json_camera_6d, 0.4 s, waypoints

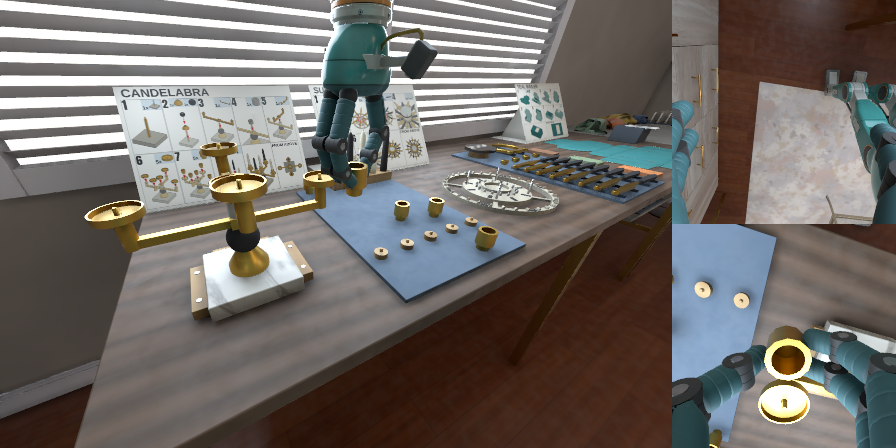R 25 -70 322, 0 87 50, -68 37 -64, 22, tips 0 -19 144, 12 22 146, -12 18 146. L -452 25 -282, 0 87 50, 83 -28 49, 126, tips 0 75 145, 12 -74 147, -12 -74 147. Base. Head -34 30. Camera 277, 0 -87 -50
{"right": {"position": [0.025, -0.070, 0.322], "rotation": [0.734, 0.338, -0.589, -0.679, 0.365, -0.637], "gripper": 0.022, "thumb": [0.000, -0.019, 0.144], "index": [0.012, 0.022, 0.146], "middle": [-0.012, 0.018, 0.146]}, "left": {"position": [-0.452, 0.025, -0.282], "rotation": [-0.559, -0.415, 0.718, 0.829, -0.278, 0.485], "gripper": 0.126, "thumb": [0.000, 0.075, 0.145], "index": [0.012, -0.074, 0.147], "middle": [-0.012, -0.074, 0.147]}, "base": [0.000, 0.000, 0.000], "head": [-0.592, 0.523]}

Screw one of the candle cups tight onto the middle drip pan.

{"right": {"position": [-0.110, -0.120, 0.288], "rotation": [0.893, 0.229, -0.388, -0.450, 0.443, -0.775], "gripper": 0.007, "thumb": [0.000, 0.000, 0.136], "index": [0.012, 0.004, 0.140], "middle": [-0.012, 0.005, 0.141]}, "left": {"position": [-0.452, 0.025, -0.283], "rotation": [-0.559, -0.415, 0.718, 0.829, -0.279, 0.485], "gripper": 0.126, "thumb": [0.000, 0.075, 0.145], "index": [0.012, -0.074, 0.147], "middle": [-0.012, -0.074, 0.147]}, "base": [0.000, 0.000, 0.000], "head": [-0.592, 0.523]}
